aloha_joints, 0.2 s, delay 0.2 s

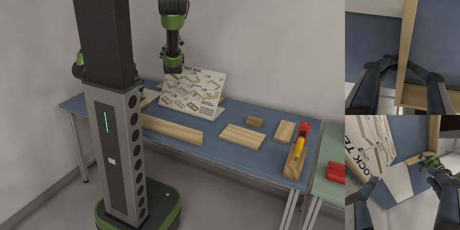R joints -30 20 106 -9 -104 -140, 484 44 333, -29 19 -94, -93 15 32, 104, tips 0 -61 145, 12 60 147, -12 60 146. L joints -2 -27 109 36 -83 88, 277 163 75, -2 8 -100, 1 -100 -8, 8, tips 0 13 144, 12 -11 146, -12 -12 146. Torso joints 757. Base. Camera -994 -841 905, 75 43 -50, 50 -87 -1
[-0.029, -0.467, 1.901, 0.621, -1.448, 1.536, 0.06, 0.000, 0.013, 0.144, 0.012, -0.011, 0.146, -0.012, -0.012, 0.146, -0.526, 0.343, 1.843, -0.154, -1.820, -2.447, 0.83, 0.000, -0.061, 0.145, 0.012, 0.060, 0.147, -0.012, 0.060, 0.146, 0.757, 0.000, 0.000, 0.000]

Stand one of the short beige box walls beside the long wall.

[-0.035, -0.461, 1.875, 0.620, -1.425, 1.530, 0.00, 0.000, -0.020, 0.123, 0.012, 0.022, 0.125, -0.012, 0.021, 0.126, -0.525, 0.344, 1.841, -0.154, -1.820, -2.447, 0.83, 0.000, -0.061, 0.145, 0.012, 0.060, 0.147, -0.012, 0.060, 0.146, 0.757, 0.000, 0.000, 0.000]
